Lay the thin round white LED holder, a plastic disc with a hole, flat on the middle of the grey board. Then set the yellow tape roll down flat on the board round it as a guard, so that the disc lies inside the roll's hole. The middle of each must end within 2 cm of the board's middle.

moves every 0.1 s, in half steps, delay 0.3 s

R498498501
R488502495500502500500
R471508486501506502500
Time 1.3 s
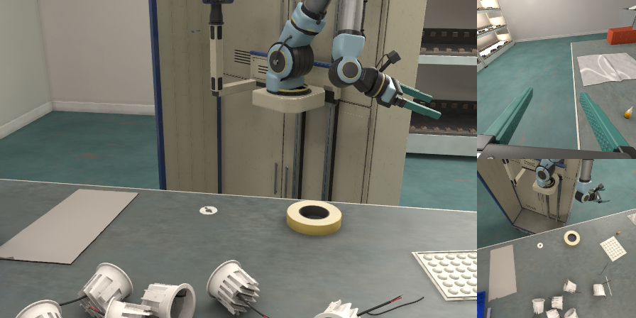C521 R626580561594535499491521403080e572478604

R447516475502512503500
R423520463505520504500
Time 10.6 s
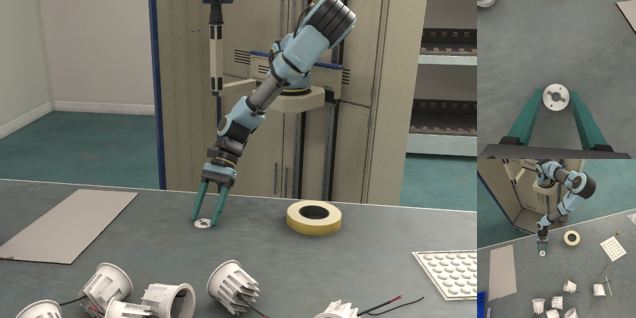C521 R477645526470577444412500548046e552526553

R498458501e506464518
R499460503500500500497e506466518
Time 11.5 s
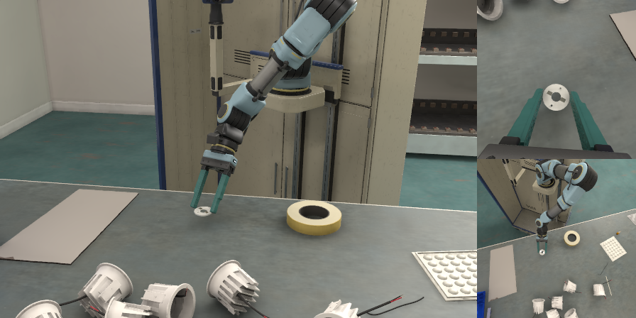C521 R477637526470578444412500548046e553517557

R416484502500502500500
R401482504500504500500
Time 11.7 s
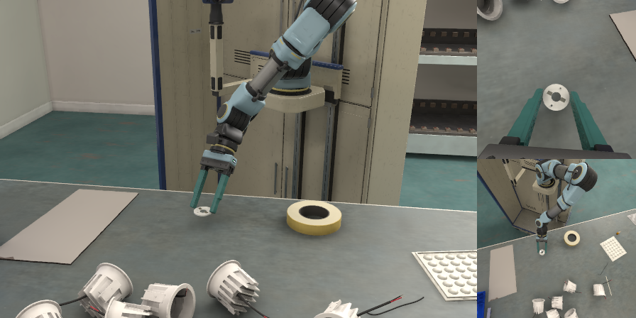C521 R476636526470578444412500548046e552517557

R396484504500504500500
R394486504500504500500e419512503
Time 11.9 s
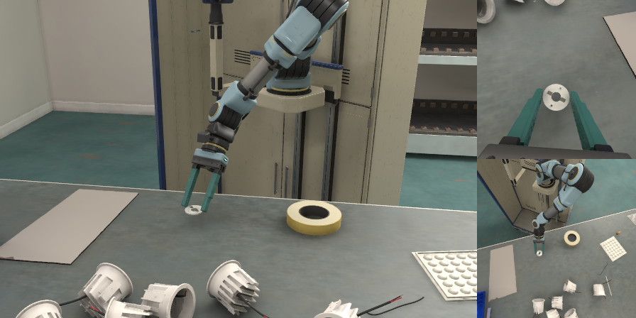C521 R469635527470578445412500548046e546517556

R394490504498504501500
R395492505498504501500
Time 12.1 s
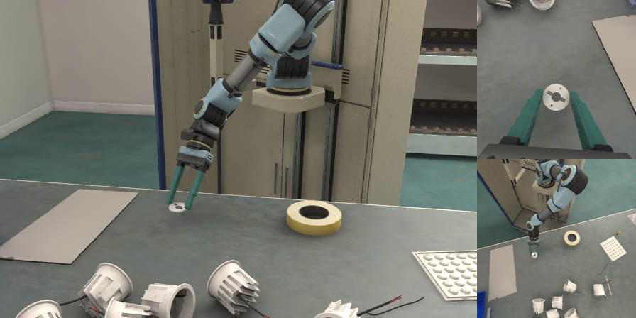C521 R459634527469578445413500549046e537516557

R395494505500504500500
R394500504500504500500
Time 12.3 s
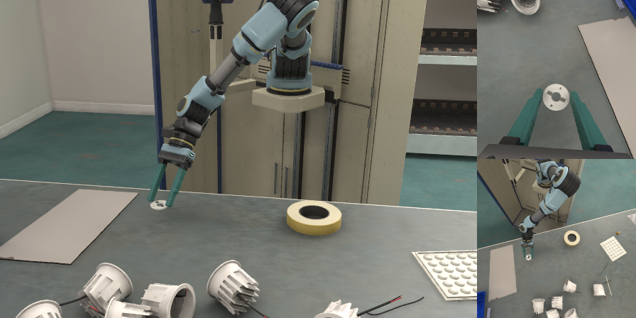C521 R447632527468578445413500550046e529517557

R394506504500504500500e424534509
R396510504500504500500e428544507
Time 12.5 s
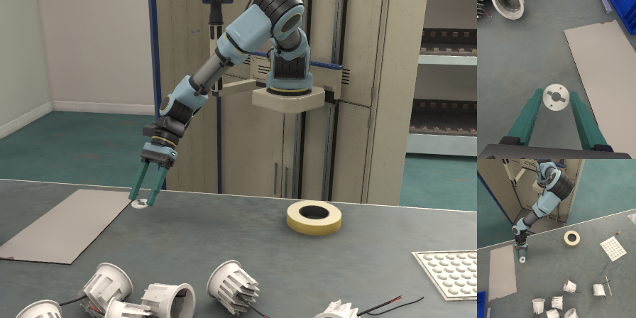C521 R435632528467577445414500551046e520519558

R396514504498504501500
R404526505498504501500
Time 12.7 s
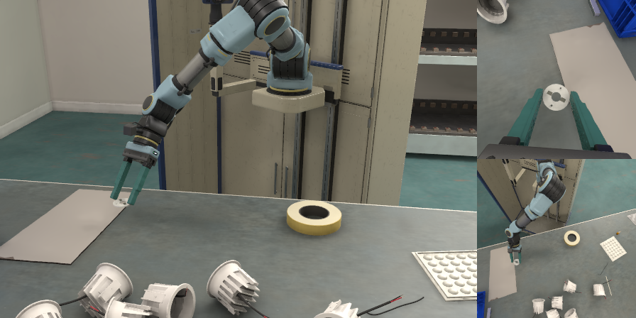C521 R424632528467578446415500552046e511521559

R417536504
R445540501
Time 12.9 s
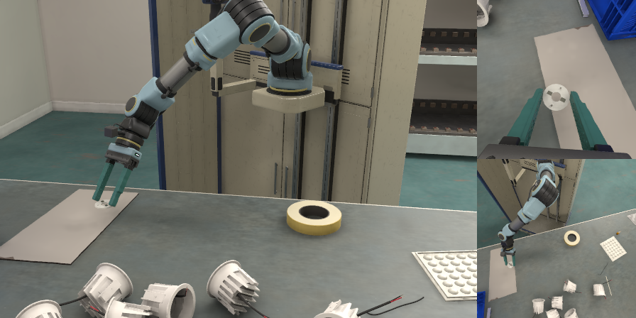C521 R412633528466578447416500554046e503526560

R475538501
R493528500e494532494
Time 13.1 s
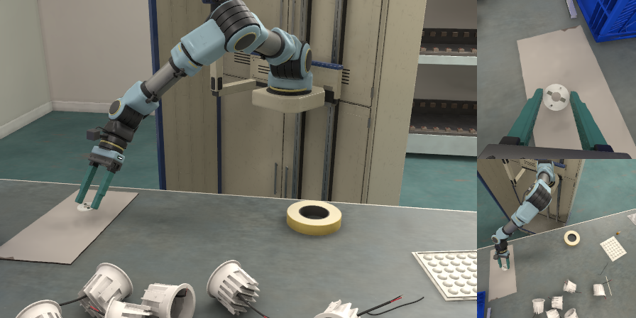C521 R402636529466578447416500555046e495531561

R498516501e500518496
R503506501e502508496
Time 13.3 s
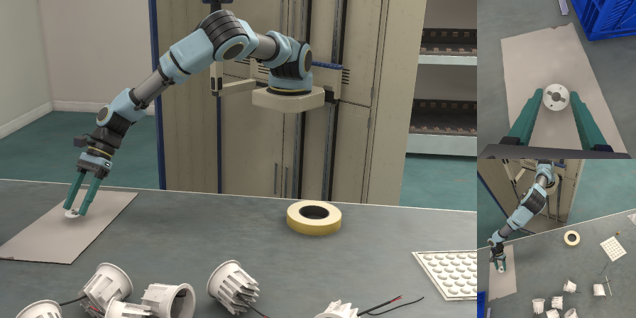C521 R395640529465578447416500555046e489537563

R501504502e500502500
hold
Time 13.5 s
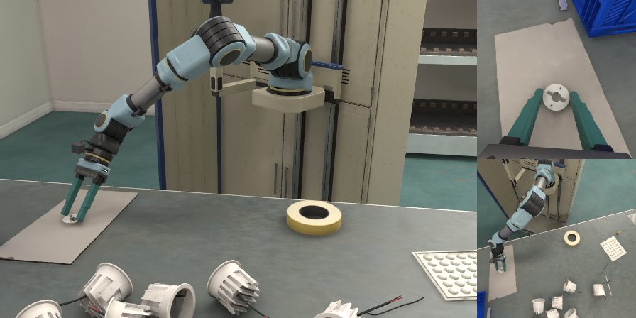C521 R394644529465577447417500555046e488540562

hold
R501502502
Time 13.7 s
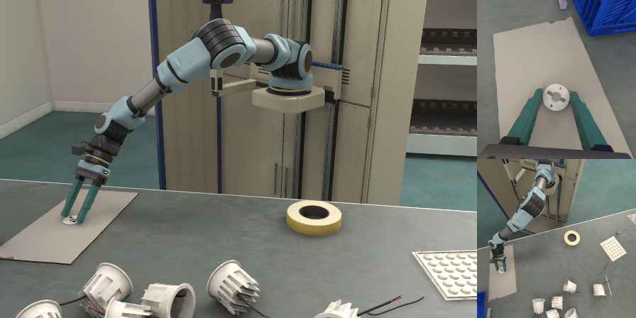C521 R394644529465577447417500555046e488541562

R501500502502500499510
hold
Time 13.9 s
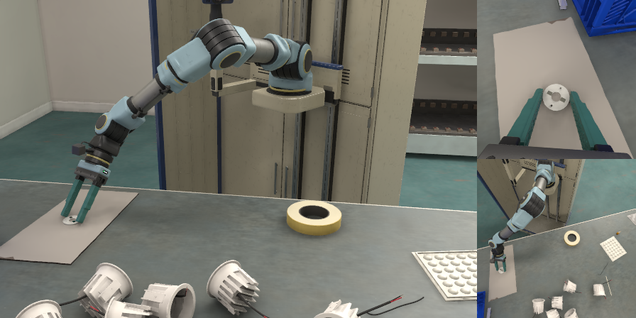C521 R394644529465577447417500555046e488541562

R501498502
hold
hold
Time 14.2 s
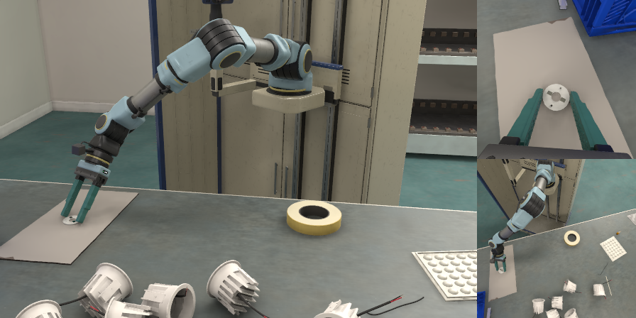C521 R394644529465577447417500555046e488541562

hold
hold
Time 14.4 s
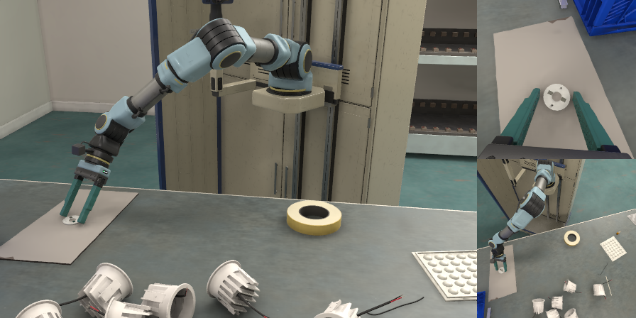C521 R394644529465577447416500555056e488540562

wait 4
R504478502
R510456506
R529438506500498500500
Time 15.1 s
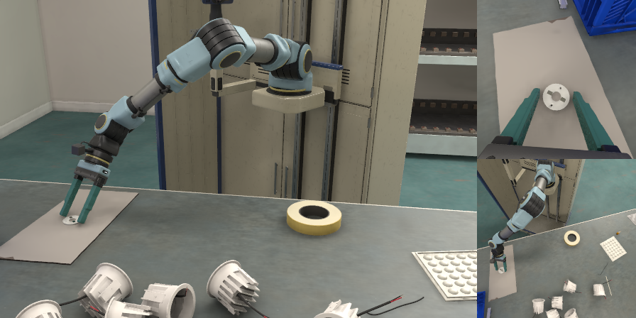C521 R394644529465578447417500555056e488540562

R552434507500496500500e549436497
R580442502500496500500e565434493
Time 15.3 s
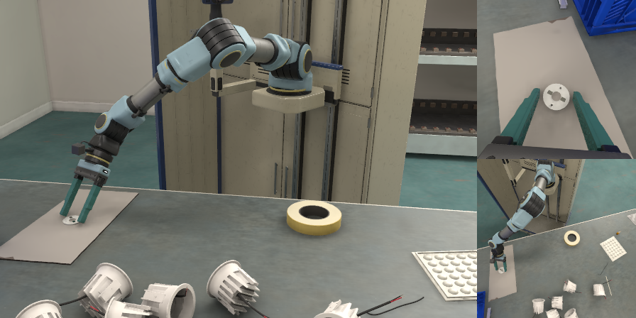C521 R394643529465578447417500555056e488539562

R598460501500494500500e573440490
R609474497500492500500e576448491
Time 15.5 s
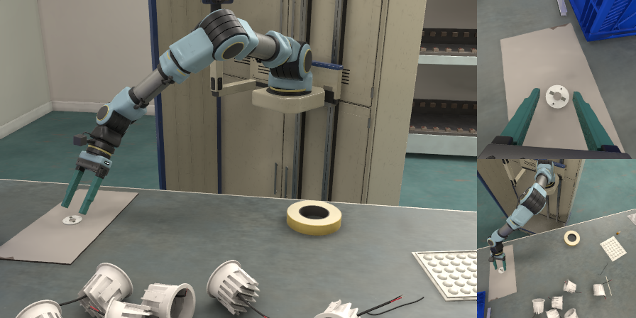C521 R397637530465577447416500555056e491533563

R611482496502492499500e573456495
R611484496502492499500e575458498
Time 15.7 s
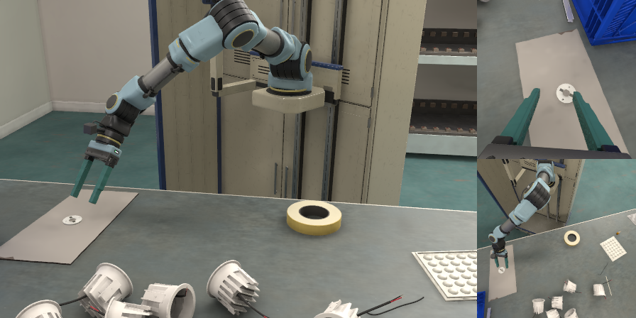C521 R405630530466577446415500553056e498526562

R611486496502490499497e574460501
R613488495500490500500e574464504
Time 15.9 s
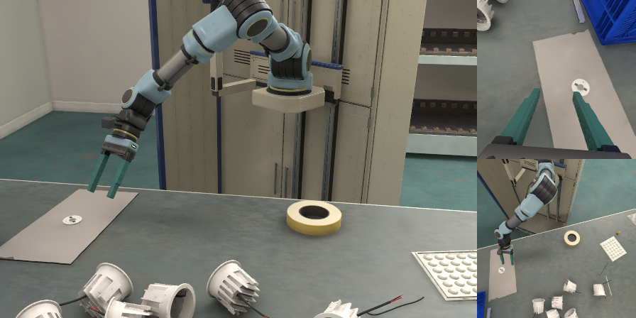C521 R416627530467577445414500551056e506520561

R611490496500490500497e573466506
R609492497501490497497e571472507
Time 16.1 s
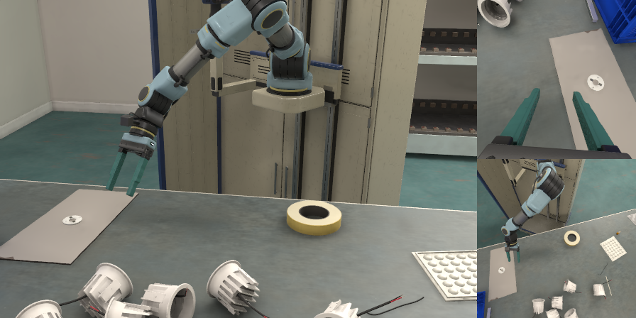C521 R428626529469578445413500549056e514516561

R614494497501488497497e573472511
R613498500502488499500
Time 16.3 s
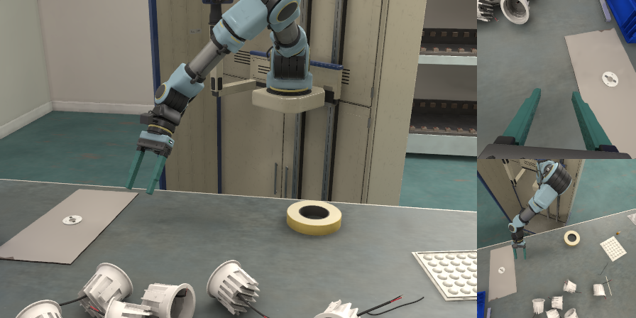C521 R440625529471578444411499545053e523512561

R611498501500488500500
R611500501500490500500
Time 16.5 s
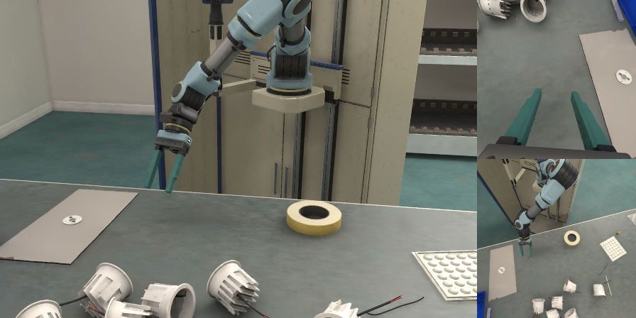C521 R452624528473578443409500542050e531508562

R611502501502490499500
R613506500502488499500
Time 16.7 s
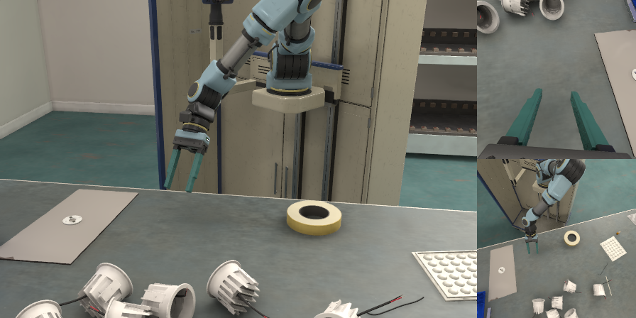C521 R465624528476578442407500538048e539506563

R611506501500488500500e580496519
R610508503500490500500e581500520
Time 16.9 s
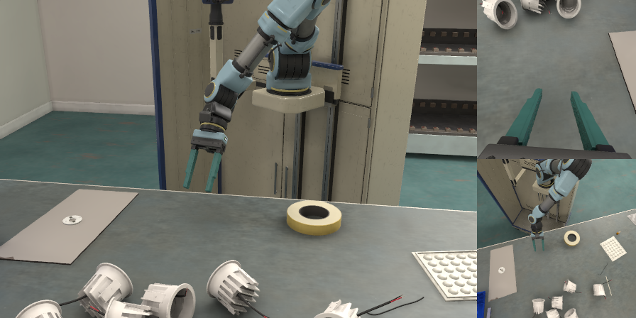C521 R474624528478578441406500535048e547504565

R610510503502490499500e579500526
R610510503502490499500
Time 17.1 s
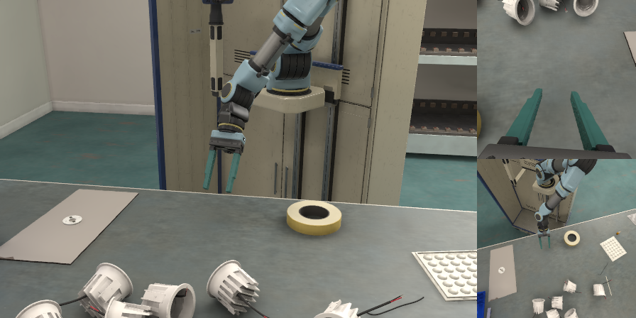C521 R489624528481578441405500530048e555502568

R610512503500490500500
R609512504500490500500
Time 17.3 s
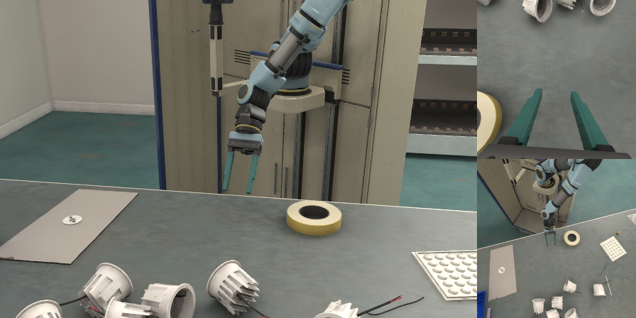C521 R498625528483578440404499527048e564502570

R611514505502492499500e590514545
R610514503499492498500e598524550
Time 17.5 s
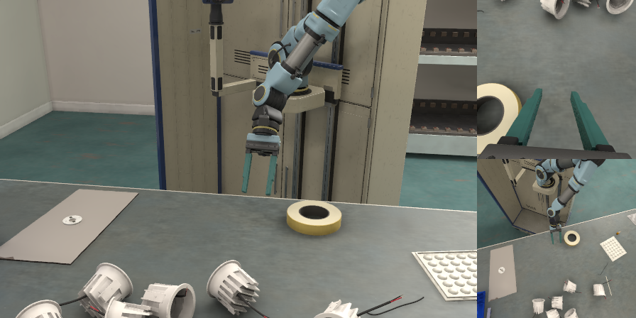C521 R513626529486579440403500523048e573502573

R608516503499492498500e590522552
R600514505500494500500e570512554
